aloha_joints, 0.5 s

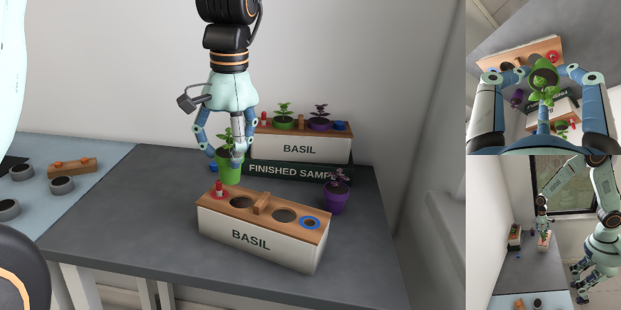R joints 10 14 112 3 46 -41, 419 -74 979, 1 1 -100, 88 48 1, 47, tips 0 -32 146, 28 16 146, -27 16 146. Torso joints 267. Base. Camera -95 -202 1261, 86 20 -48, 23 -97 -1
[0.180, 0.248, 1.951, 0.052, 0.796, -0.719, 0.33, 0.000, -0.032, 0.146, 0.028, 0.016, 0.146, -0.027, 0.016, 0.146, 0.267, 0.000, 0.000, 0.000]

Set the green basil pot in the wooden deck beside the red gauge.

[0.221, 0.310, 1.974, 0.048, 0.716, -0.831, 0.23, 0.000, -0.023, 0.144, 0.014, 0.010, 0.142, -0.014, 0.010, 0.141, 0.267, 0.000, 0.000, 0.000]
